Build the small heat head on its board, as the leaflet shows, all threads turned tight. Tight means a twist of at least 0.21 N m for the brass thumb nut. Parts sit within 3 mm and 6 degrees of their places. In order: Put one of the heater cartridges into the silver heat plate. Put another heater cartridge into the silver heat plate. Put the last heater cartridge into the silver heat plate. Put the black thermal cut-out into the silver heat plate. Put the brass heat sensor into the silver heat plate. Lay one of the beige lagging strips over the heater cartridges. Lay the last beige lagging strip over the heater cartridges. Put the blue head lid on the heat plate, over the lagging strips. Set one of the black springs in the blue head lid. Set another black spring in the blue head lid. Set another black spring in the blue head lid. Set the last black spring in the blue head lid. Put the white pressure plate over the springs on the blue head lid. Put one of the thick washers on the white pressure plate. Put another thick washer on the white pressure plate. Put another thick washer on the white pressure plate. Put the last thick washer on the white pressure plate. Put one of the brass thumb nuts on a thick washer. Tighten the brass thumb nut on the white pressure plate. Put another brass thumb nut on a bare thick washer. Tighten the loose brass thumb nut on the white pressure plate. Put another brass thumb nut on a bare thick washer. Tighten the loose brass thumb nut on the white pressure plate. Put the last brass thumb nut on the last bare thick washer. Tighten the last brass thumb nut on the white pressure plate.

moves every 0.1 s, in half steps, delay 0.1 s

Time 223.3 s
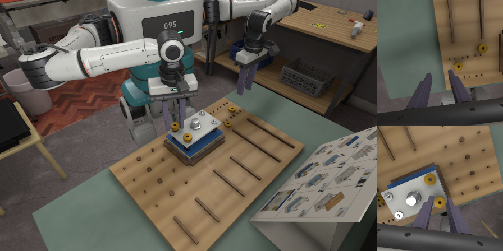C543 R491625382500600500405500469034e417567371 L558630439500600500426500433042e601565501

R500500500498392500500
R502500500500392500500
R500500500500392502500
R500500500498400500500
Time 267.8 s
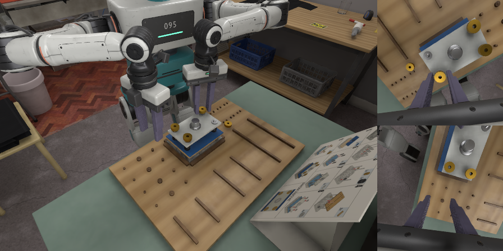C543 R475617367500600500577500436051e401559376 L514625403500600500405500467034e572559450

L500500500500392500500
L500500500500392500500
L500500500500392500500
L500498500498390500500e495476505
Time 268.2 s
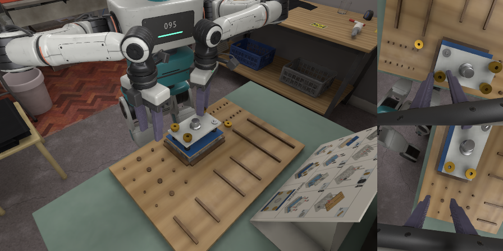C543 R475617367500600500577500436051e401559376 L514625403500600500461500408034e571556451

L498500502498390500500
L500500502500392500500
L500500500500392500500
L500498498500390500500
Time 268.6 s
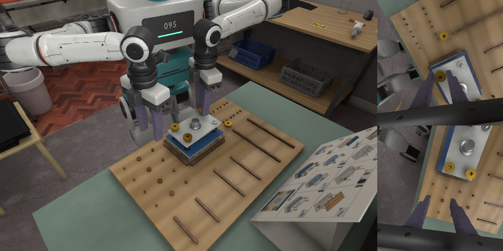C543 R475617367500600500577500436051e401559376 L514625403500600500542500409034e570551452

L500500500500390500500e493474507
L500500500498392500500
L500500500498392500500
L500500500500392500500
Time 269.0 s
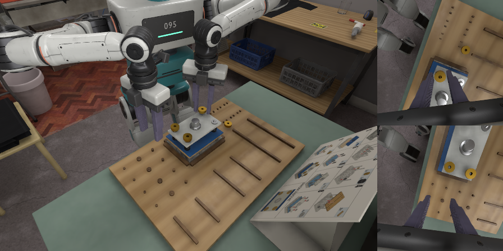C543 R475617367500600500577500436051e401559376 L514625403500600500596500471034e569546453

L500500500500392500500
L500500500500390500500e485470508
L500500500500390500500
L500498500500392500500
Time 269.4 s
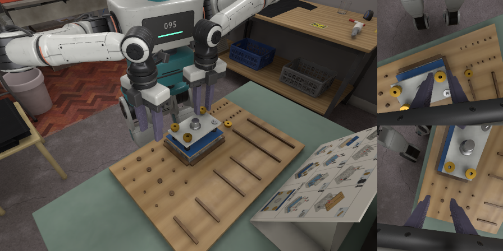C543 R475618367500600500577500436051e401559376 L514625403500600500580500560034e566541454

L500500500500392500500
L500500500500392500500
L500500500500392500500
L500500500500398500500
